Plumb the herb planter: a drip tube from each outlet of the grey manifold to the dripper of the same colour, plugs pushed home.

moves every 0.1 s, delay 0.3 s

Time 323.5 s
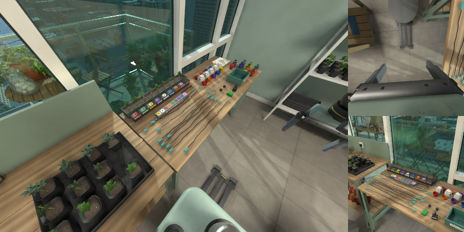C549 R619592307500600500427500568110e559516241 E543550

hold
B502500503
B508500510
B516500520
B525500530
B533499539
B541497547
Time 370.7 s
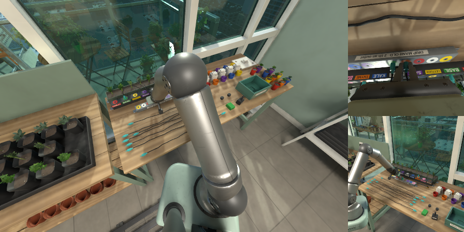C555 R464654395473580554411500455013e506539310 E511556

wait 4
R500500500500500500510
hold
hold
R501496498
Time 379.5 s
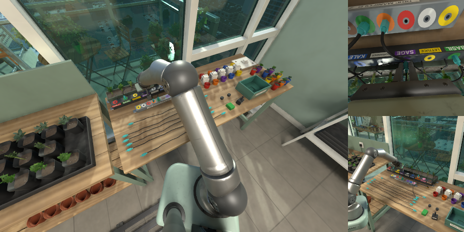C555 R447646414474582551411500455013e504549321 E511556

R502523497
R502521497
R501510499498500498500
R500499500500500499500
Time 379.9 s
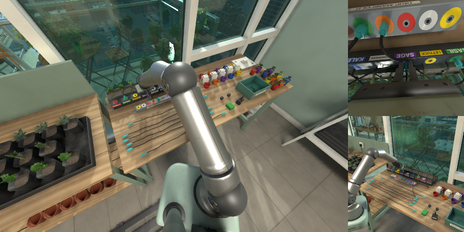C555 R446649415474582550411499454013e504551323 E511556

R500496501500500500500
hold
hold
R500500500
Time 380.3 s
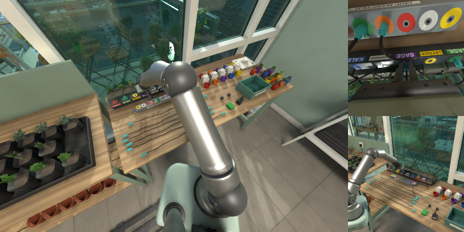C555 R447648414474582551411499454013e504550321 E511556

hold
R500500500500500500500
hold
R500500500500500500510
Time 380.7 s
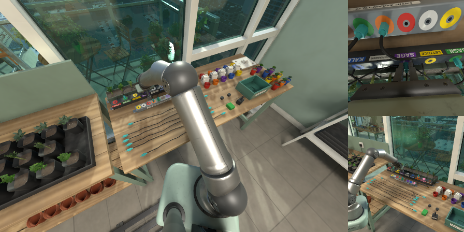C555 R447648414473582550411499454013e504550322 E511556

hold
hold
hold
R500497499
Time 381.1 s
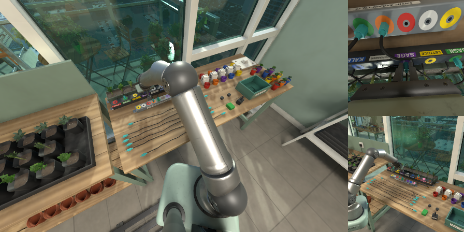C555 R447648414473582550411499454023e505550322 E511556

R501490499501500500500
R502479497500499499494
R504464494496497497500
R510453492491494495500
R520449490487490492500
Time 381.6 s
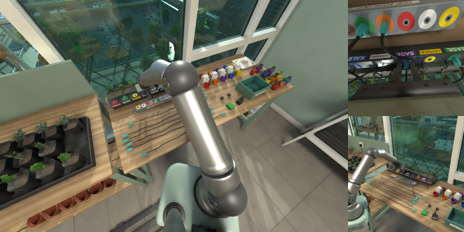C555 R447646414473582551411499454023e505549321 E511556

R531454489484487489500
R544466489483486487500
R556480490483486486500
R564494491483486485500
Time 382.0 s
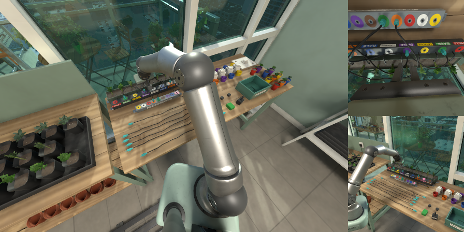C555 R452627410476589538416500446017e515542319 E511556

R567504491483486484500
R568509492484485482500
R570510492486485481500
R570511492487485481500
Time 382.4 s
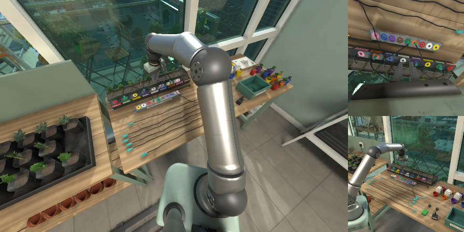C555 R475617405490599510429500430017e524542322 E511556

R570511492488485480500
R570512492489486479500
R568514492490486478500
R565520493491485478500
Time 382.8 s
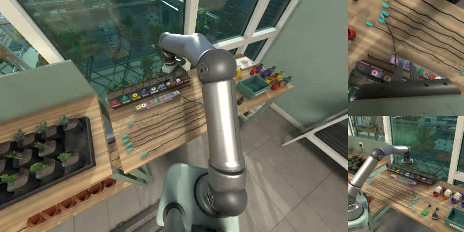C555 R505621401517598490447500415017e529545326 E511556

R558528494493485478500
R547538495495486479500
R533545496496488481500
R519546498497491485500
